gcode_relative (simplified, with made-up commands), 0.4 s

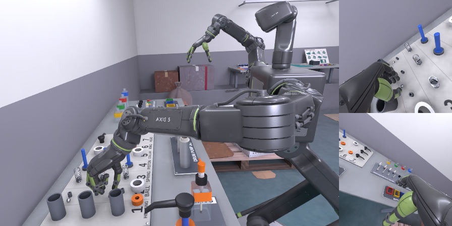R 329 -344 334, 0 0 -100, 100 0 0, 96, tips 15 -12 123, 21 106 124, 4 106 125, -13 107 122, -28 104 102. L 574 381 41, -2 0 -100, -96 -29 2, 19, tips 15 -30 124, 24 -64 125, 7 -64 125, -10 -40 66, -22 -39 59. Base. Camera 313 822 413, 16 -94 -31, -99 -15 -4

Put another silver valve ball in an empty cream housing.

T2 G91 G1 X-0.2 Y-0.2 Z-5.0 A0.0 B0.0 C0.0 S18.5
